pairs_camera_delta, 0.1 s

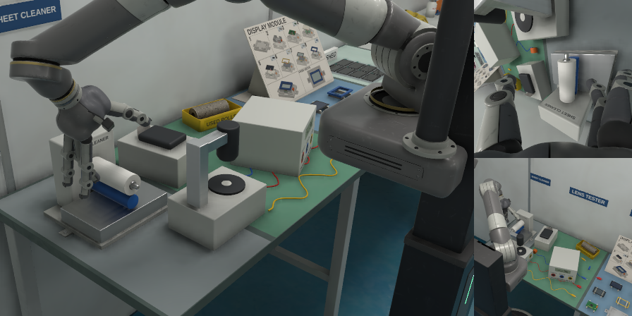R -262 -24 1210, 34 53 78, -62 75 -23, 141, tips 0 -86 179, 30 119 162, 0 78 182, -30 122 159. Base. Camera 769, 3 -88 -47

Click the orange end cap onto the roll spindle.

position x=+34 y=-20 z=+0 rotation rx=+1.5 ry=+9.5 rz=+8.8 grip=+9 thumb thumb_x=+0 thumb_y=-2 thumb_z=-4 index index_x=+0 index_y=+6 index_z=-5 middle middle_x=+0 middle_y=+6 middle_z=-4 ring ring_x=+0 ring_y=+3 ring_z=-3 | base forward=+0 left=+0 turn_left=+0.0
